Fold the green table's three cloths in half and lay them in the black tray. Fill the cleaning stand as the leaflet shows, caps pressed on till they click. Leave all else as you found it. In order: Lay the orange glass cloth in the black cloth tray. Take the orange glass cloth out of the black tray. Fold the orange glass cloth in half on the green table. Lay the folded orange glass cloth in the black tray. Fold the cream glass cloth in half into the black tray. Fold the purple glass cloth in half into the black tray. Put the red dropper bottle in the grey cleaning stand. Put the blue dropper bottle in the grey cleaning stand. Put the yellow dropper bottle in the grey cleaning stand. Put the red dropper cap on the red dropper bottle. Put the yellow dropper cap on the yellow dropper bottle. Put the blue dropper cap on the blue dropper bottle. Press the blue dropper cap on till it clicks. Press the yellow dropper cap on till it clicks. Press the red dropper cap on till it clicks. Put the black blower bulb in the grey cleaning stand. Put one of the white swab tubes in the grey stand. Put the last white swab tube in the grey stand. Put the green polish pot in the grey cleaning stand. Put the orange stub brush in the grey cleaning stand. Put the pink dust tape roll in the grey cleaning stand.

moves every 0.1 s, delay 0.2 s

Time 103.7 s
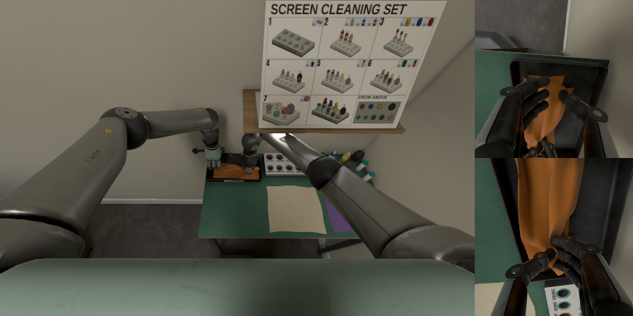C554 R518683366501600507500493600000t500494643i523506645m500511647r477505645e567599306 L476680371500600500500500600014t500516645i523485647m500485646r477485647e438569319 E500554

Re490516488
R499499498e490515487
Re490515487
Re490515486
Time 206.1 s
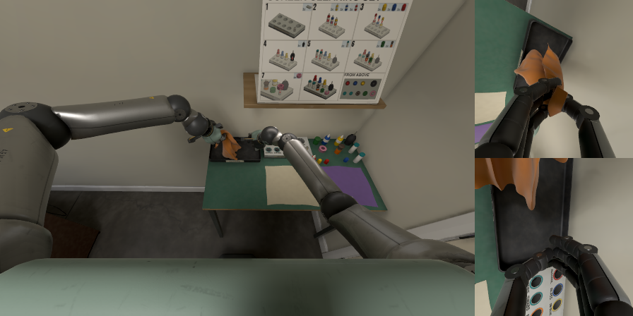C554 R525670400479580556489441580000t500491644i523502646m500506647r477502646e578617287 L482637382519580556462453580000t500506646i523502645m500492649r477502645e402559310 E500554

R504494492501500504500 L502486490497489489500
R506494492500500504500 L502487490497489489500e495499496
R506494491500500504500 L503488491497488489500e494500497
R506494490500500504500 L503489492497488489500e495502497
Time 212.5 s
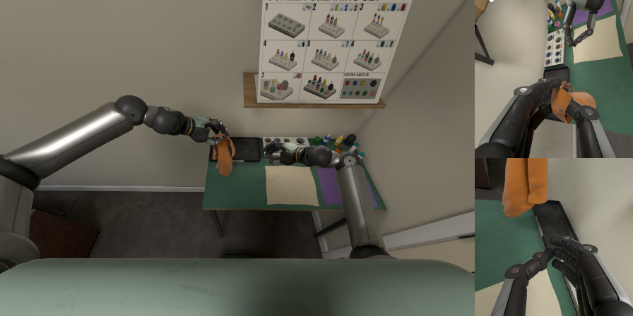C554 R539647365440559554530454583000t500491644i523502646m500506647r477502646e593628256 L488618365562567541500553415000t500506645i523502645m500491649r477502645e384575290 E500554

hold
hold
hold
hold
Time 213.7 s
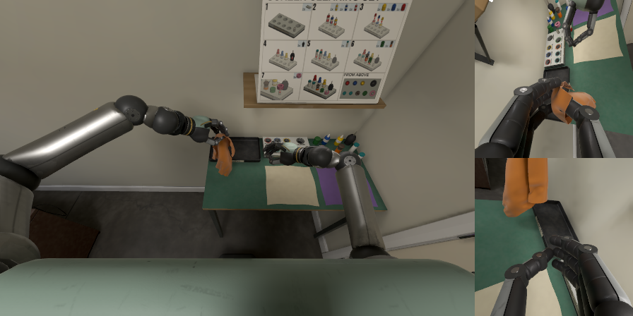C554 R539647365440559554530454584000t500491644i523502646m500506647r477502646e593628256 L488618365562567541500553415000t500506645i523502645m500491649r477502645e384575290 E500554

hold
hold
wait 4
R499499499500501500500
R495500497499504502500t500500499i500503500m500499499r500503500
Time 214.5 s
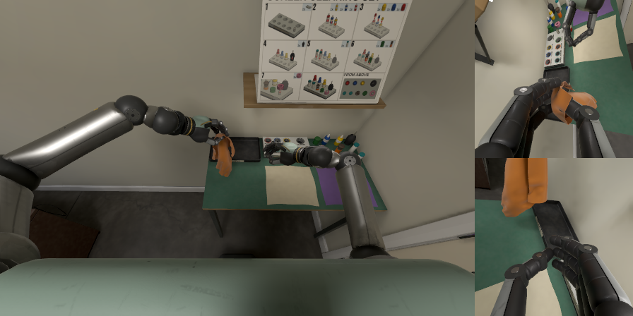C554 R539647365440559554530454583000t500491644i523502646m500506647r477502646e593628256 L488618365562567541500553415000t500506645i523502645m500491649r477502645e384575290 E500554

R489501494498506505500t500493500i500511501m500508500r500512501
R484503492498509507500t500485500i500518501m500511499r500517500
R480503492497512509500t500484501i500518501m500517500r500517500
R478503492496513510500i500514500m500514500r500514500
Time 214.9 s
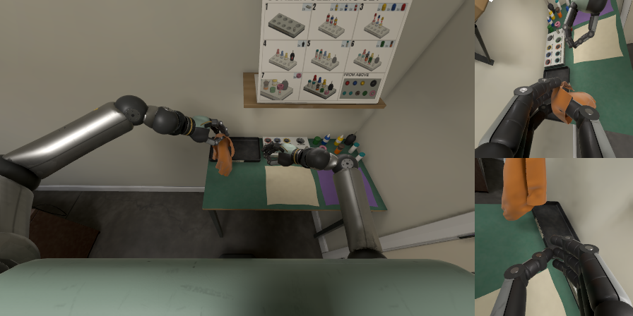C554 R537647364440558556535456583000t500490644i523505646m500507647r477505646e590630253 L488618365562567541500553415000t500506645i523502645m500491649r477502645e384575290 E500554

R478503494497513510500t500493500i500508500
R478504495497514510500 L500499499
R480503495497513510500m500502500
R480503496497513511500
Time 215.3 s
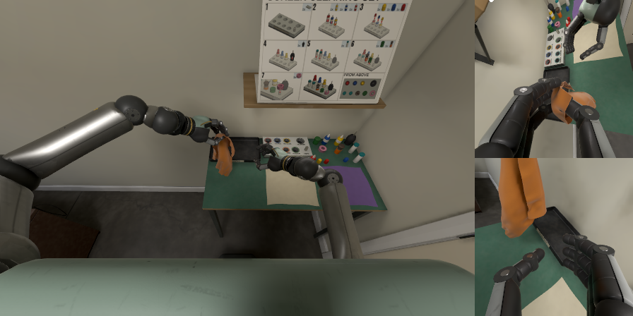C554 R528649361444552564556467576030t500475645i523523646m500523647r477523647e579634243 L488618365562567541500553415000t500506645i523502645m500491649r477502645e384575290 E500554

R480504498498513511500
R480504500498512511500
R480503501498512511500
R482503502498512510500
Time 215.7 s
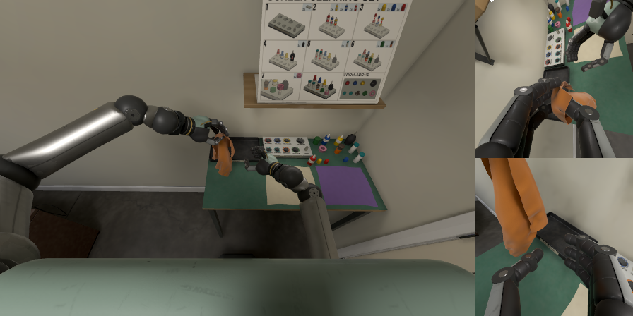C554 R519651360449547572574482564033t500474645i523525646m500525647r477525647e564636233 L488618365562567541500553415000t500506645i523502645m500491649r477502645e384575290 E500554

R485503502499511509500e478496491
R489502502499508506500e490498496
R493501501499505504500e497500499
R498500500500503503500e499500500
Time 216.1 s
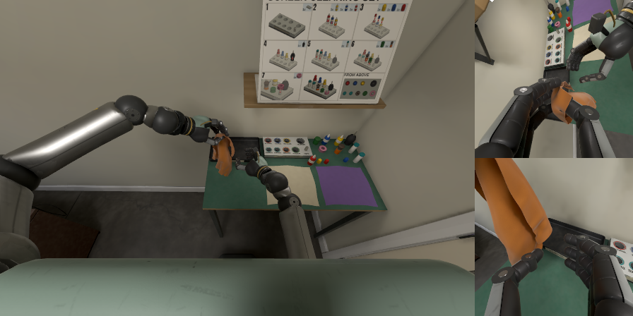C554 R511653362455542579586496551033t500474645i523525646m500525647r477525647e552635227 L488618365562567541500553415000t500506645i523502645m500491649r477502645e384575290 E500554

hold
R500499499
hold
hold
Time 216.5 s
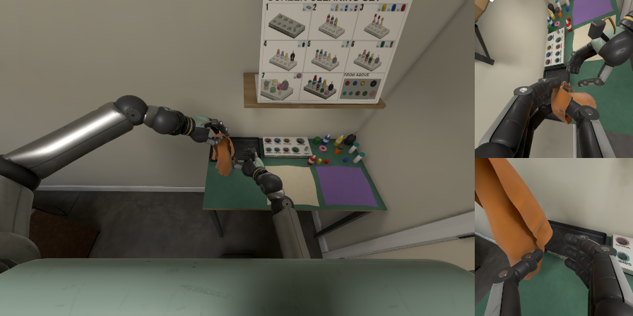C554 R509653362458541581589500546033t500474645i523525646m500525647r477525647e551634227 L488618365562567541500553415000t500506645i523502645m500491649r477502645e384575290 E500554

hold
hold
R498499499
R494499500
R491499502e499501506
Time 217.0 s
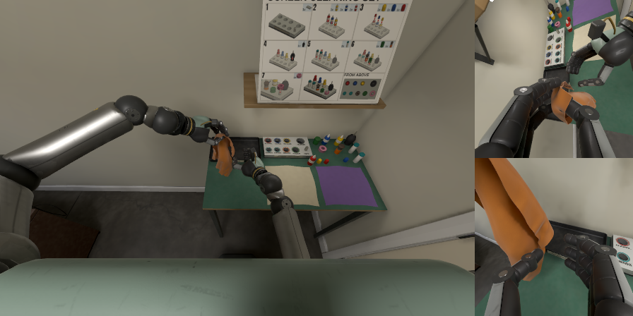C554 R509653362457541581589500547033t500474645i523525646m500525647r477525647e551634227 L488618365562567541500553415000t500506645i523502645m500491649r477502645e384575290 E500554

R490500503e503501509 Le500497501
R489500504e504501510
R490499505e503501511
R492499506
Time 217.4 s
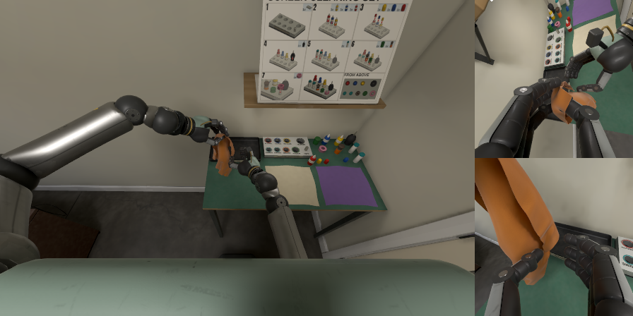C554 R504653364457541581588500547033t500474645i523525646m500525647r477525647e551635228 L488618365562567541500553415000t500506645i523502645m500491649r477502645e384575290 E500554

R494499508
R496500510
R499500511
R501500509
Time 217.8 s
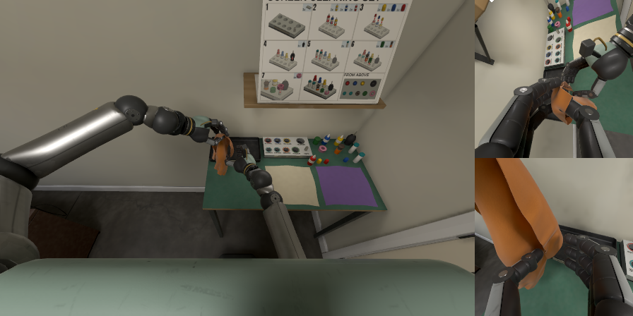C554 R500653368457541581588500547033t500474645i523525646m500525647r477525647e551635233 L488618365562567541500553415000t500506645i523502645m500491649r477502645e384575290 E500554

R502499506
hold
hold
R501499499
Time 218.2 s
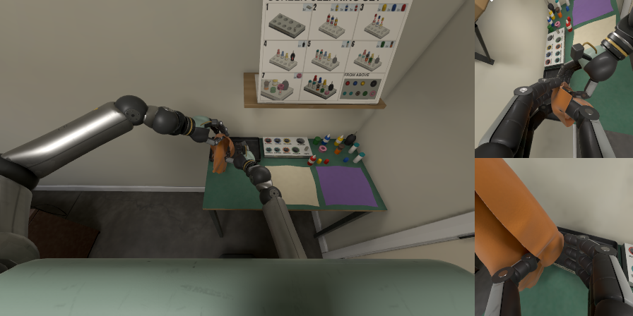C554 R500654371457541581588500547033t500474645i523525646m500525647r477525647e550635237 L488618365562567541500553415000t500506645i523502645m500491649r477502645e384575290 E500554

hold
hold
hold
hold
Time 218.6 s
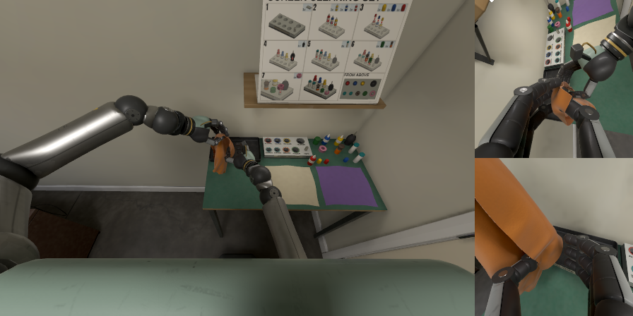C554 R500654371457541581588500547033t500474645i523525646m500525647r477525647e550635237 L488618365562567541500553415000t500506645i523502645m500491649r477502645e384575290 E500554

hold
R502500499
hold
hold
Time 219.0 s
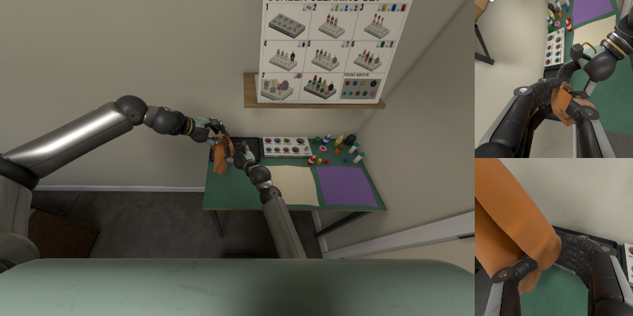C554 R500654371457541581588500547033t500474645i523525646m500525647r477525647e550635237 L488618365562567541500553415000t500506645i523502645m500491649r477502645e384575290 E500554

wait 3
R501498499t500503500i500497500m500496500r500496500
R501498498t500505500i500495500m500495500r500495500
Rm500495500r500495500
Rt500504500i500495500m500495500r500495500
Rt500504500i500495500m500495500r500495500
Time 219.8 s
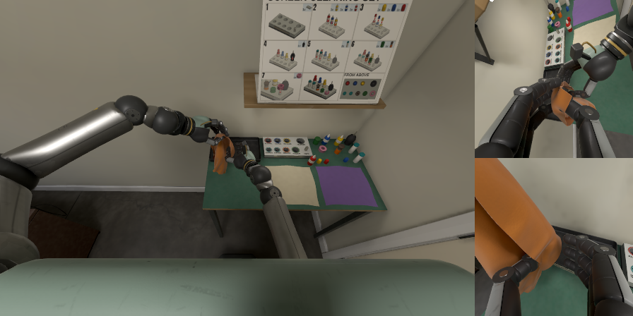C554 R501653371457541581588500547029t500476645i523523647m500522647r477522647e550635237 L488618365562567541500553415000t500506645i523502645m500491649r477502645e384575290 E500554

Rt500504500i500495500m500495500r500495500
Rt500504500i500495500m500495500r500495500
Rt500504500i500495500m500495500r500495500
Rt500504500i500495500m500495500r500495500
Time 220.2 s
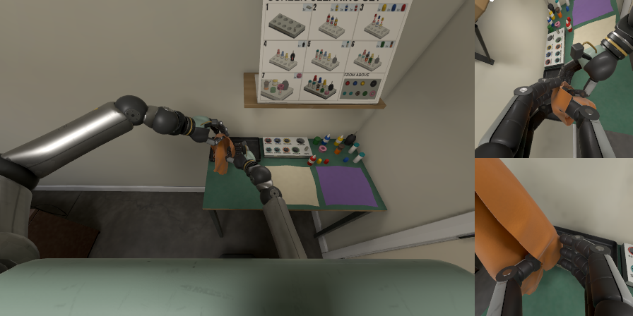C554 R500654371457541581588500547019t500480645i523517647m500517647r477516647e550635237 L488618365562567541500553415000t500506645i523502645m500491649r477502645e384575290 E500554

Rt500504500i500495500m500495500r500495500
Rt500504500i500495500m500495500r500495500
Rt500504500i500495500m500494500r500495500
Rt500504500i500495500m500494500r500495500
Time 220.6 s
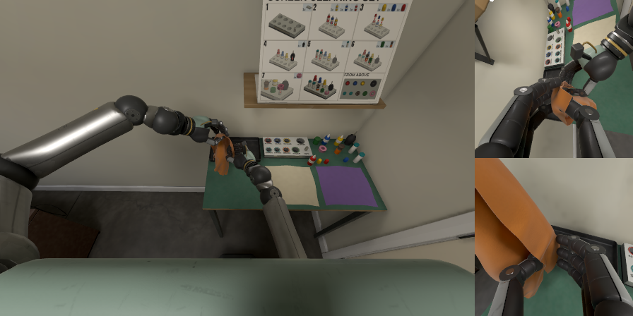C554 R500654371457541581588500547009t500484645i523511647m500511647r477511647e550635237 L488618365562567541500553415000t500506645i523502645m500491649r477502645e384575290 E500554

Rt500504500i500495500m500494500r500494500
Rt500504501i500495500m500494500r500494500
Rt500505500i500495500r500495500
Rt500506500i500495500
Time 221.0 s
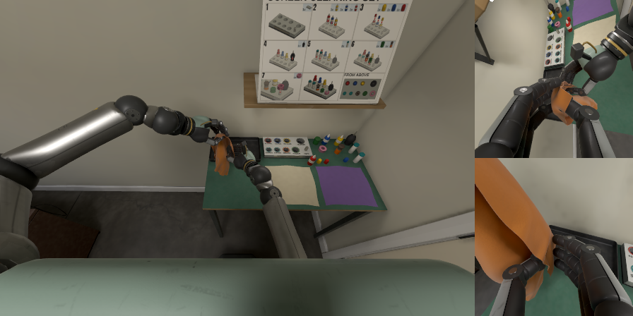C554 R500654371457541581588500547000t500488645i523506647m500505647r477505647e550635237 L488618365562567541500553415000t500506645i523502645m500491649r477502645e384575290 E500554

Rt500507499m500495498
Rt500504498i500499499r500498499
Rt500507497i500498499m500492497r500497499
Rt500509496i500497498m500490496r500496498
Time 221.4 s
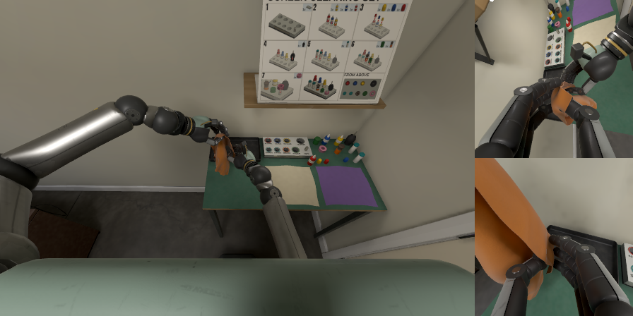C554 R500654371457541581588500547000t500490646i523501647m500506649r477501647e550635237 L488618365562567541500553415000t500506645i523502645m500491649r477502645e384575290 E500554

hold
hold
hold
hold
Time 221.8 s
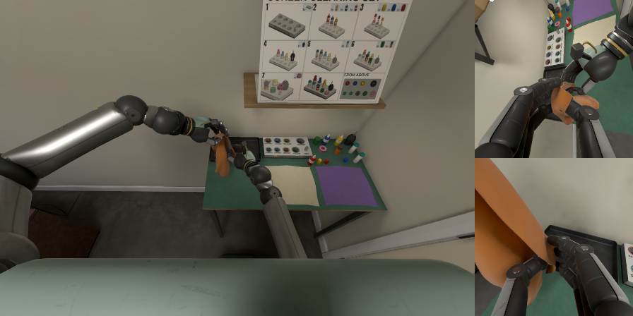C554 R500654371457541581588500547000t500491646i523498645m500506649r477497645e550635237 L488618365562567541500553415000t500506645i523502645m500491649r477502645e384575290 E500554

hold
hold
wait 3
R501498499500500499500
R504497500501499497500 L501500500
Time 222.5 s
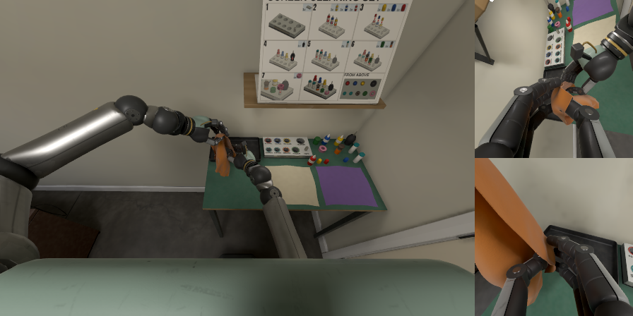C554 R500654371457541581588500547000t500491646i523498645m500506649r477497645e550635237 L488618365562567541500553415000t500506645i523502645m500491649r477502645e384575290 E500554

R507496500502499494500 L500501501
R510494500504498491500 L499502503501499500500
R511492501504498489500 L499502504502499501500
R513493501504498487500 L499503504
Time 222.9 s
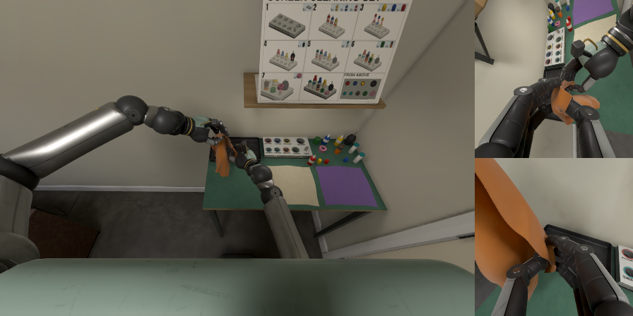C554 R502653371459542581588493548000t500491646i523498645m500506649r477497645e551635237 L488619366562567542500553415000t500506645i523502645m500491649r477502645e384575290 E500554

R512492501505498487500 L499503504501500501500
R512492501505498487500 L498503504502500501500
R511492501504498488500 L498503505
R510492501504498488500 L498503505501499500500
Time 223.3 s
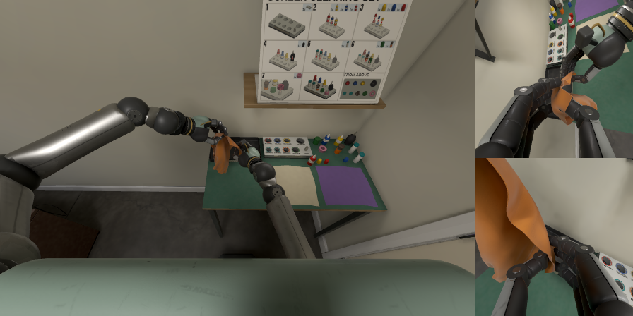C554 R507649372465543583583473549000t500491646i523498645m500506649r477497645e556636238 L487620368561567543500555416000t500506645i523502645m500491649r477502645e384575290 E500554

R510491502505498487500 L499502505502499500500
R510491502505498487500 L499502505
R508491501504497487500 L499503505501500501500
R508490501504497487500 L499503504502500501500
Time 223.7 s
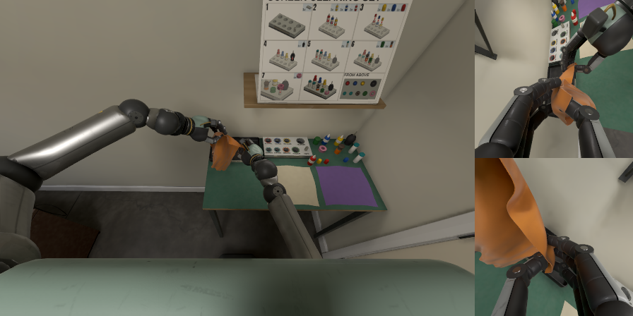C554 R512646374471544585574454549000t500491646i523498645m500506649r477497645e561636240 L486622371560566546500557418000t500506645i523502645m500491649r477502645e384576290 E500554

R508490501503498487500 L499502505
R508490501503498487500 L498502505501499500500
R507489502503498487500e513498513 L499502505502499500500
R507489502503498487500 L499502505
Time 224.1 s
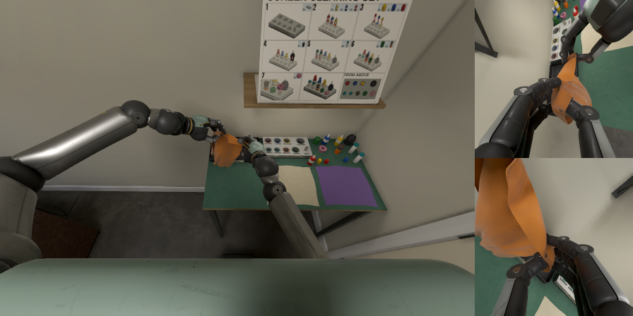C554 R515642374476545586561438549000t500491646i523498645m500506649r477497645e566636243 L485624373559565547500558419000t500506645i523502645m500491649r477502645e385577290 E500554

R506489502503498487500 L500502505502500501500
R506489502503497487500 L500502505
R506489502503497487500 L500502505
R505490502503498487500 L500501505501500500500
